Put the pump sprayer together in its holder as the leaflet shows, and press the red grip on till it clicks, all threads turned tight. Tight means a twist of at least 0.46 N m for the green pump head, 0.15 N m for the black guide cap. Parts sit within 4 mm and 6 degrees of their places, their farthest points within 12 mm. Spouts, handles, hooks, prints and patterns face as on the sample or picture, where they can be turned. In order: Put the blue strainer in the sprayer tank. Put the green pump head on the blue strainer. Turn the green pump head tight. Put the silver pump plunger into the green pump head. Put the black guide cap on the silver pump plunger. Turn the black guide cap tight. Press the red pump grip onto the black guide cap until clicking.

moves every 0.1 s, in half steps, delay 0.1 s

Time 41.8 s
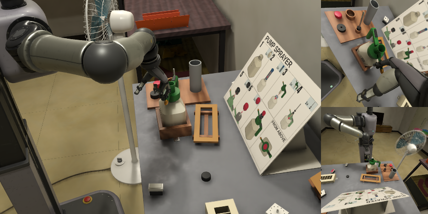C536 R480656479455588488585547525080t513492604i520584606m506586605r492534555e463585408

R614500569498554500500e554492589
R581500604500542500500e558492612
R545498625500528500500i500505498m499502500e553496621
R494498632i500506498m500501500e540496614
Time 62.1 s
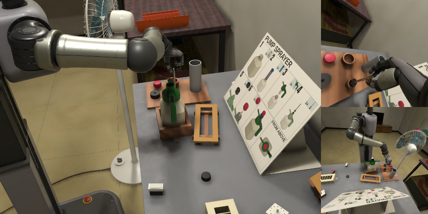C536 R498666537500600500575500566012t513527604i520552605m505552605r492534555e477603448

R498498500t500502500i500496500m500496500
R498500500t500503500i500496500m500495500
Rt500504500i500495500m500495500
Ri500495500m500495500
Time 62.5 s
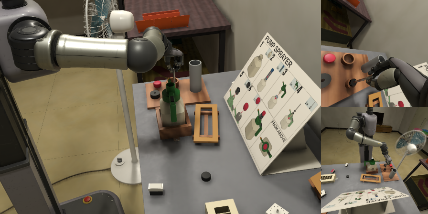C536 R498666536500600500575500566005t513529604i520547605m505547605r492534556e477603448

Rt500504500i500495500m500496500
Rt500504499i500498499m500498499r500500499
Rm500499499r500500498
Rt501506498i499498499m500497498r500500497
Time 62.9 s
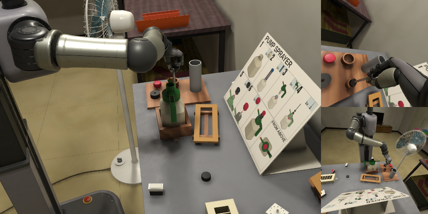C536 R498666536500600500575500566000t513531605i520543605m505544606r492534555e477603448

hold
Ri499497499r500500498
hold
hold
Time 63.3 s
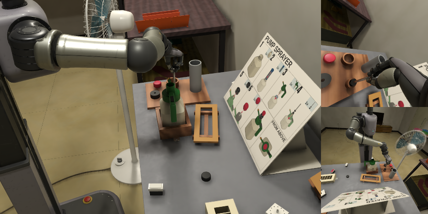C536 R498666536500600500575500566000t513532604i520544605m506544605r492534552e477603448

R498480502e500496498
R498458502e502484498
R498426500e503468490
R500404496498502500500e503456490
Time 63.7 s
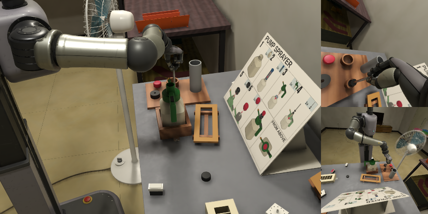C536 R498663537500600500575500566000t513532604i520544605m506544605r492534552e477602447

R501390488498506500500e502448482
R504386476498510500500e500448474
R508388459500516500500
R513392443500522500500
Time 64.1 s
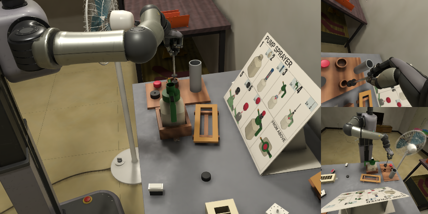C536 R499645534500600500578500563000t513532604i520544605m506544605r492534552e478594444

R517394425500528500500
R514398413500534500500
R503410398500540500500e479464428
R488430386498546500500e473476421
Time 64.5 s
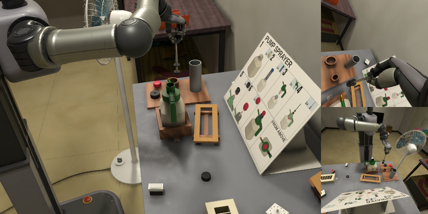C536 R502627521500600500587500549000t513532604i520544605m506544605r492534552e476585435

R470456385498546500500e471488421
R460480390498546500500
R460494412500538500500
R468502435500528500500
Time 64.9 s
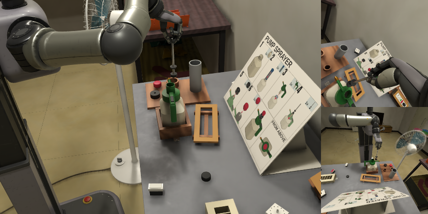C536 R498620501500600500597500524000t513532604i520544605m506544605r492534552e471582422

R479506466498516500500
R489508485
R496508498
R500508502
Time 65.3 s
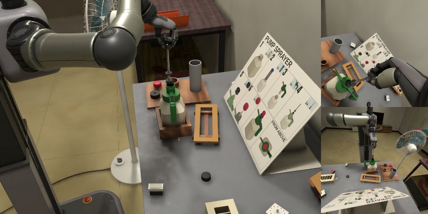C536 R494620495500600500599500514000t513532604i520544605m506544605r492534552e468582416

hold
R498502502
hold
hold
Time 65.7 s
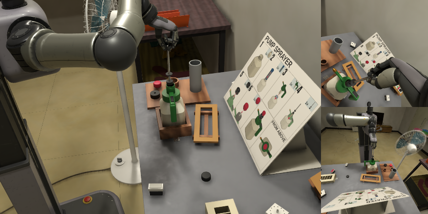C536 R495621495500600500599500514000t513532604i520544605m506544605r492534552e468582416

hold
hold
R498500504500500498500
R497502506502500496500
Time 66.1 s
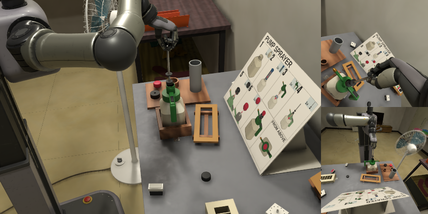C536 R495621495500600499599500514000t513532604i520544605m506544605r492534552e468582416

hold
R498504504
R498504502
R498506502t499505499r500501499
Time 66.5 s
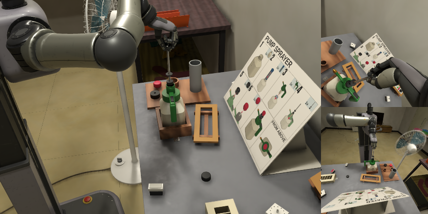C536 R494622495502600501599498514000t513532604i520544605m506544605r492534552e468583416

R498508502
R498512502
R498514502
R498516502
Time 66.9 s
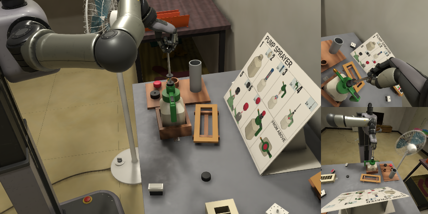C536 R494624495502600500599498514000t513532605i520544605m506544605r492535551e468583416

R498516502
hold
R500512502498500500500
hold
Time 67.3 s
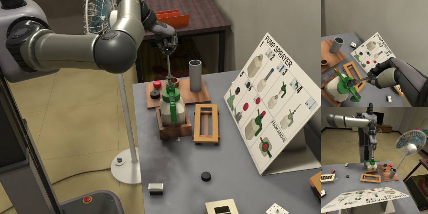C536 R494626495502600501599498514000t513532605i520544605m506544605r492535551e468584416

hold
hold
R498520502t501507498i499496499m499496499
R498538502500500502500t501509497i499495499m499495499r500500499
R498556502m500495498r500500498e504528500
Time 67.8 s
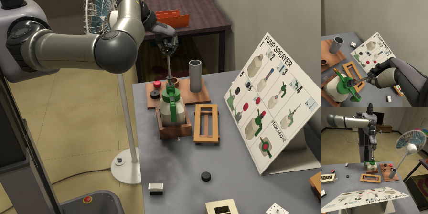C536 R494626496503600500599497514000t513532605i520543605m505543605r492535551e468584416

R500566502m500496498
R500574502r500501498
R498576502498500502500r500501498
R498576502
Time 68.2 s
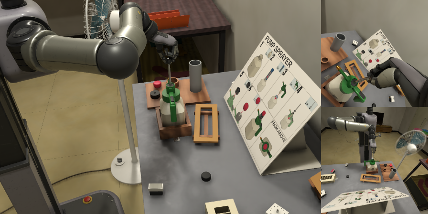C536 R494635496502600501599498514000t513532604i520543606m505542605r492535549e469588416

R498576502500500504500
R498572500
R498566500
R498554500
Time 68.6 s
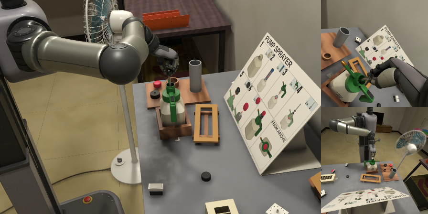C536 R494647496501600501599499514000t513532604i520543606m505542605r492536547e469592417

R500540500
R500526502
R498516502
R498514502498500502500
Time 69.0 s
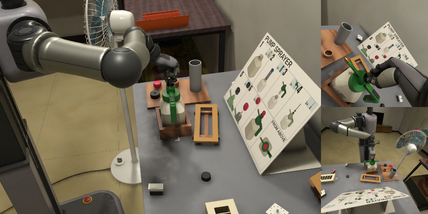C536 R494653496501600501599499514000t513533604i520542606m505542605r492536547e470594417

hold
hold
R498510500m500497499
R498504500t500498500i501506501m500506501r500500501e498508498
R498490500t500481501i502522502m501520502r500499504
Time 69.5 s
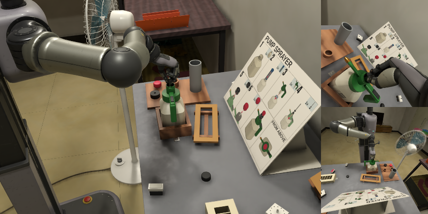C536 R494653496501600500599499514000t513533604i520542606m505543605r492536547e470594417

R498472502t500470500i502531500m501529501r500499504
R497446510500494500500t500472500i500526499m500529500r500498506
R490432521500488500500i498517498r500499505
R481458549500470500500m499508499
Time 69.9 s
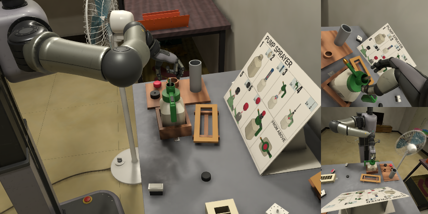C536 R494648496500600500599500515055t513505605i522572606m506573606r492534553e469593417

R471498576500454500500
R467538595500442500500e525518555
R462558605498436500500
R462568605498436502500
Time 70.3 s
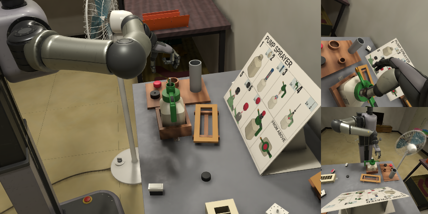C536 R490647508500600500591500541064t513501604i520578605m505578605r492534555e472591422

R462572603496436504500e521534574
R463580597495438506500
R465586595493440507500
R466590591491440507500
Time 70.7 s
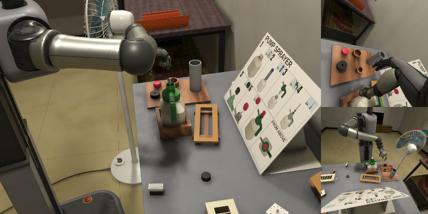C536 R484660525498600496570504571064t513501604i520578605m505578605r492534555e476597435

R468590587491442507500
R471590576491446505500e498538586
R478586560493452505500e491540572
R484574539496464504500
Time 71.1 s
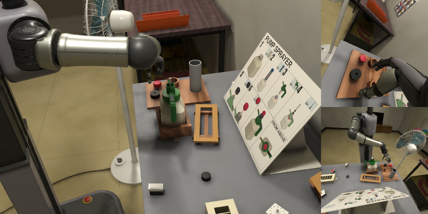C536 R479676539496599490542511590064t513501604i520578605m505578605r492534555e477603451

R492556519500474502500
R495532508
hold
hold
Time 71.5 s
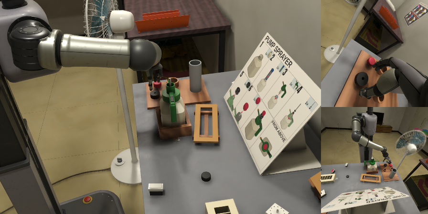C536 R477685543496599488528512595064t513501604i520578605m505578605r492534555e476608457

hold
R498512502t500504500i500496500m500496500
R498528502t500510500m500495499r500500499
R498546502t500503500i500498500m500497500r500499500
R500554500t500511500i500494500m500494500r500500499
